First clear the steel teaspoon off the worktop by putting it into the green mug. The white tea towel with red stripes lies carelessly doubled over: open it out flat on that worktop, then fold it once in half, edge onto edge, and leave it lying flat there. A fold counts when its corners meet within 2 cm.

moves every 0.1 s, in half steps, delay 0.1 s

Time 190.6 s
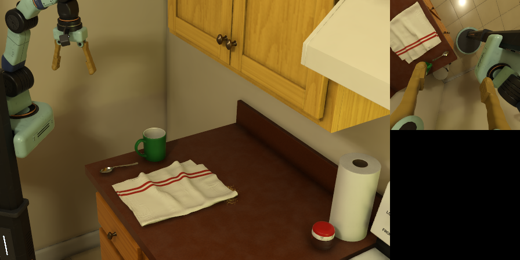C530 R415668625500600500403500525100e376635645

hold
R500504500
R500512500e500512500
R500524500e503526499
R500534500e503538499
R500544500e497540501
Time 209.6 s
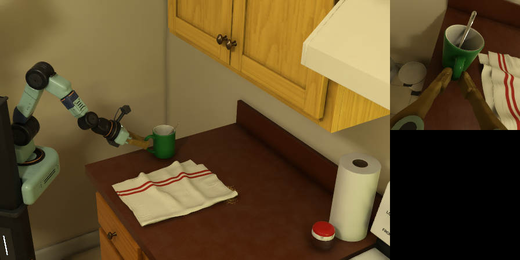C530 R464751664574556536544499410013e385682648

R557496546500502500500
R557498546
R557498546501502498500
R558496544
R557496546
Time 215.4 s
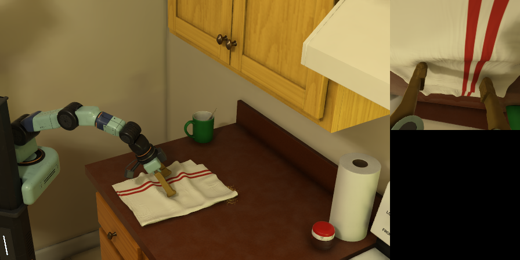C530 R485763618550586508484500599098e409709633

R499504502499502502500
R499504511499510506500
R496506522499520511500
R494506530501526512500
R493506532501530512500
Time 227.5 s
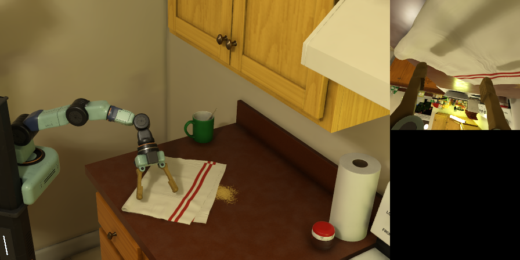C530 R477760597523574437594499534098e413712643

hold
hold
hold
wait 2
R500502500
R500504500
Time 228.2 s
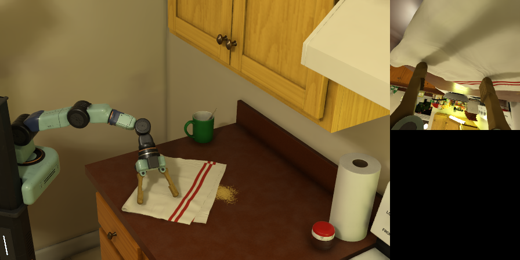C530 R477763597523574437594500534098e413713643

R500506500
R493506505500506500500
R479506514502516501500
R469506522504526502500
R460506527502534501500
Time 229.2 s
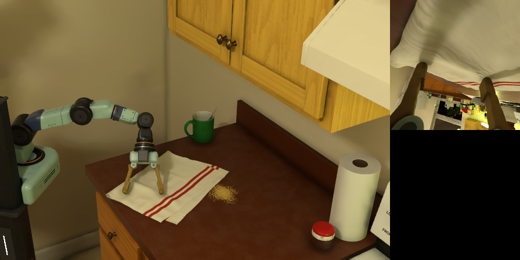C530 R463764606498574433600500497098e414713649

R472508515529524496500
R477508515531522495500
R477508515530520493500
R473506518525524495500
R466506523518530495500
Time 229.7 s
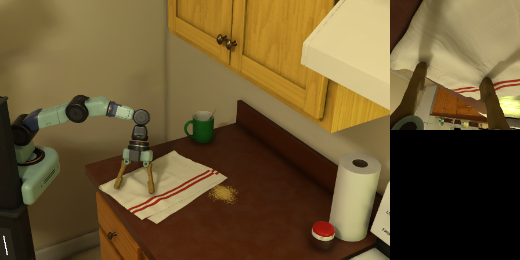C530 R456764611490589455597500477098e412709645

R465504525509530495500
R468504524504528497500
R476504517502522501500
hold
hold
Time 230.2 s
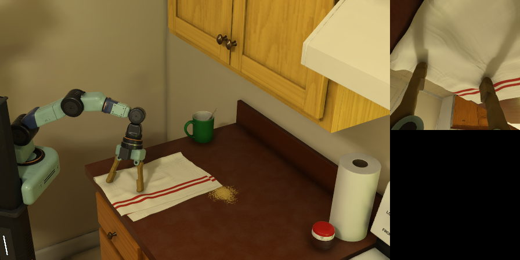C530 R448764616482591463590500456098e409704645

R499504502
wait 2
R500504500
R502486501501500498490
R502462501503502499490
R508456497511508492460
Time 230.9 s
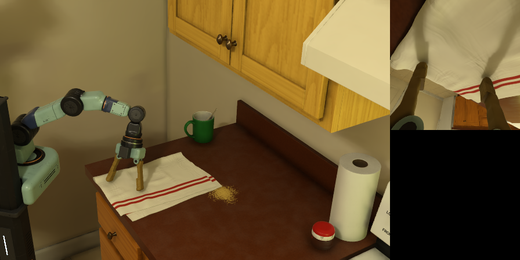C530 R449762617483592464590500455098e409703645

R521468495526514479460
R532482494537522469460
R539492493543528463460
R542494492541530458460
R545494491538532454460
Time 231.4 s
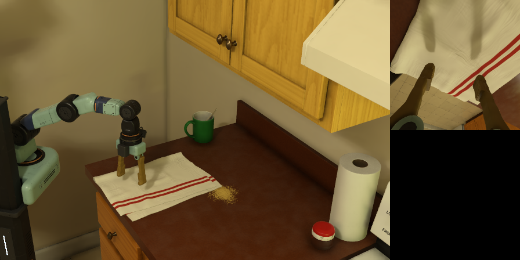C530 R456756615502600494579495439062e408704637

R554494486536536453476
R567494477534538454500
R579494472531540455500
R582492469531542455500
R580494468529544459500
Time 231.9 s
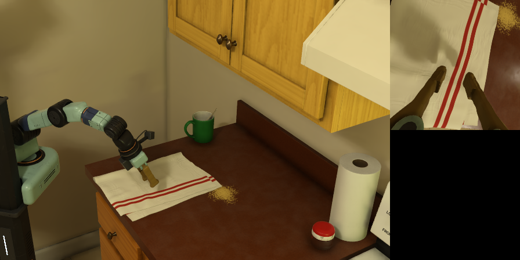C530 R473754610545588517549492414026e403704627

R576496468528546462500
R565508472522538469500
R546524478514524480500
R527528486507512490500
R512516495
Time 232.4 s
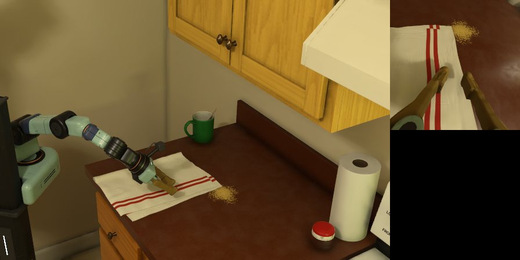C530 R489756603571569515519502402026e405712623

hold
hold
hold
hold
R503510499500500500497
R503518499498500499494
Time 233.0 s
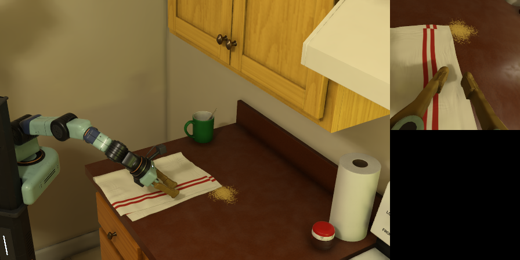C530 R490758603572568515518502402026e405713623

R503522499
R501520498
hold
R500502500
hold
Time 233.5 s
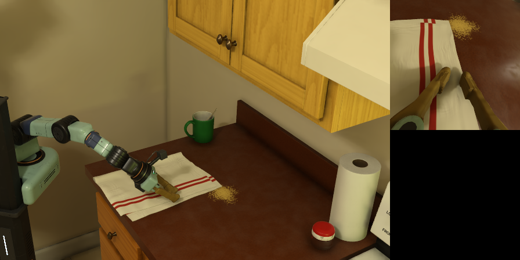C530 R490762602572568514518501402020e406715622

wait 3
R500502500
R500506500
R500508500
R500506500
R500506500
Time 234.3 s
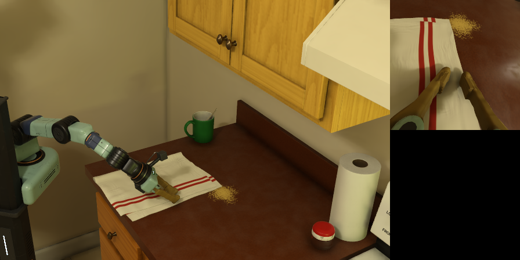C530 R490763602572568514518501402020e406715622

R500508500
hold
hold
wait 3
R500508500501500503500
R499508502501500503509
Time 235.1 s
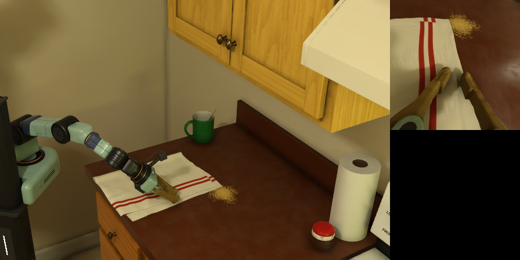C530 R490763602572568514518501402019e406716622

R499508506
R499508511499498502517
R499508511
R499508511502500501513
R501508512
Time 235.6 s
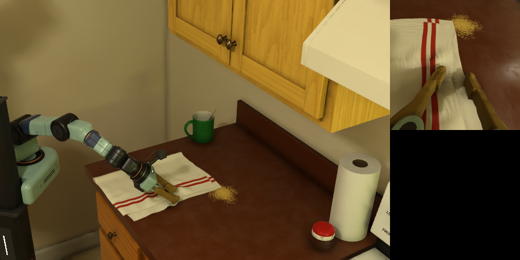C530 R490763604572568514519501402040e406714623

R502510510499500502510
R501508512
R499508511501500503509
R501508512
R499508511500500500509
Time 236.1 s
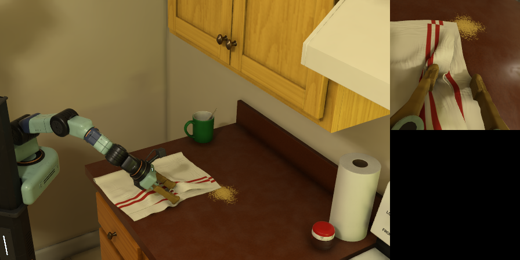C530 R489763606572568514518501402061e405711625

R498508513
R500508509
hold
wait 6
R501508503499500502500
R503504504493498501500
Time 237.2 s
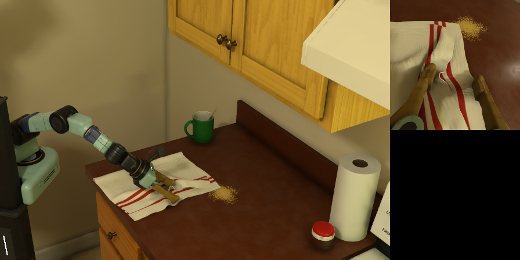C530 R489763608572568514518501402070e405708626

R502504505490498502490
R500506509493498501488
R500506513496500500477
R501506516
R501506516496500500465
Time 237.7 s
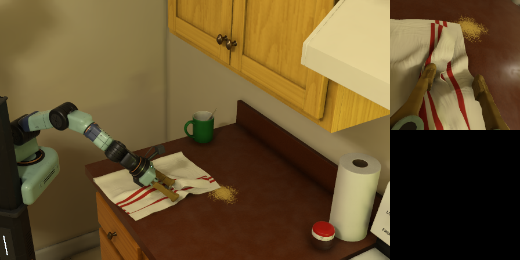C530 R489763610573568511518496402070e404706627

R498506517
R498506517495498502460
R500506513495500502465
R501506512497500501479
R500504513
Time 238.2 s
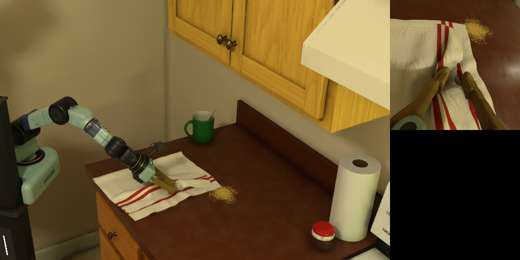C530 R488763614572568509518493402023e404703630

R500502513500500500494
R499504515500500500494
R499502511
R501504503
R504506497
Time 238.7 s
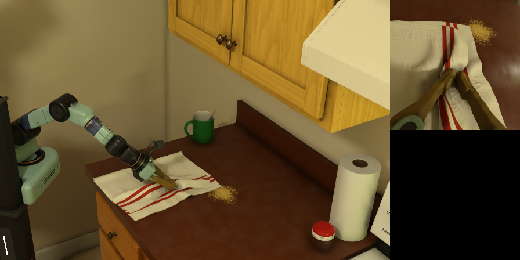C530 R488763617572568509518493402002e403701632

R504506496
R508506493
R512506486
R512506486
R509506491
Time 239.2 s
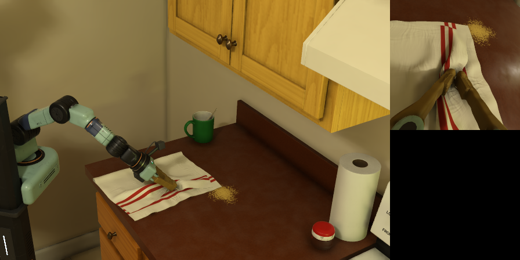C530 R489763615572568509519493402002e404703631

hold
hold
hold
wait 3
R501486503500500504500
R496470507503500508500
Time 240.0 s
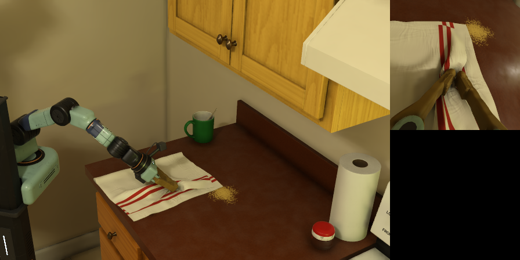C530 R489763615572569509519494402002e405704630

R493456510505500509500
R490452511505500512500
R491454509504502511500
R495466506503502508500
R498482504
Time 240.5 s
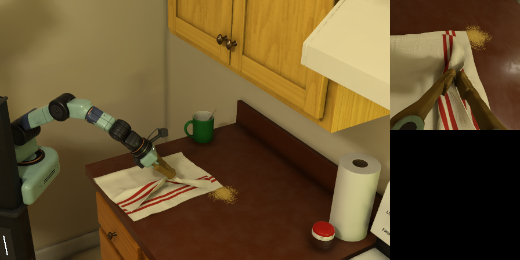C530 R487752617566575511518499402002e403701632

R499494502
hold
hold
R486482515498494499500
R471460531496486498500
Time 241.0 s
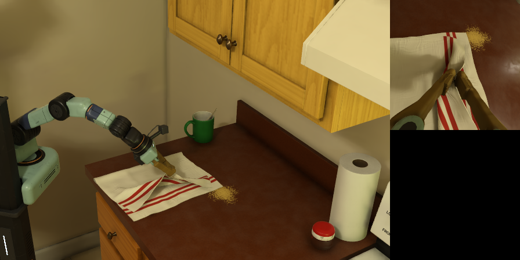C530 R487750618565575512519499402002e403701632

R458442544496480496500
R452434552495478493500
R449434557493474492500
R449442562490470493500
R451458563489464490500
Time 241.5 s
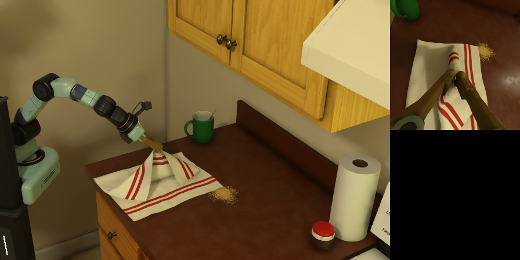C530 R475734630566572520537492408002e391687639

R456472563488458488500
R458480562487456485500
R459486565486458484500
R458494566487458482500
R456500567487458482500
